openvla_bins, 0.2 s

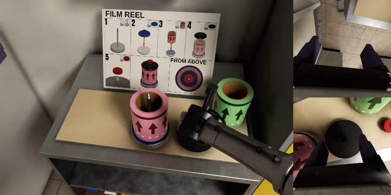R 152 81 720, 20 12 97, 96 19 -22, 71. L -402 -100 580, 5 66 75, 99 8 -14, 94. Base. Camera 1607, -5 -66 -75

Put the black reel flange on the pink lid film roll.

130 132 140 128 128 128 132 128 128 128 128 128 128 255 128 128 128
